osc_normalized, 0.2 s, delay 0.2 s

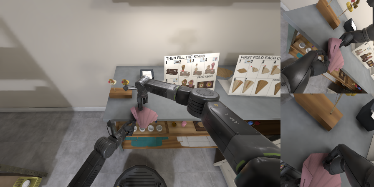R 495 -3 14, -54 -3 -84, 84 5 -54, 0, tips 14 39 124, 23 46 124, 6 47 123, -10 41 60, -22 41 55. L 351 9 31, 25 -94 -24, -75 -35 56, 0, tips 33 -78 94, 28 -111 121, 5 -40 64, -10 -38 59, -22 -38 54. Base. Head 0 47. Camera 70 1 629, 68 0 -73, 0 -100 0

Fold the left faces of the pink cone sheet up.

[0.003, 0.000, -0.003, 0.000, 0.000, 0.000, 1.00, 0.000, 0.000, 0.000, 0.000, 0.000, 0.000, 0.000, 0.000, 0.000, 0.000, 0.000, 0.000, 0.000, 0.000, 0.000, -0.004, 0.031, -0.068, 0.000, 0.000, 0.000, 1.00, 0.000, 0.000, 0.000, 0.000, 0.000, 0.000, 0.000, 0.000, 0.000, 0.000, 0.000, 0.000, 0.000, 0.000, 0.000, 0.000, 0.000, 0.000, 0.000, 0.000]
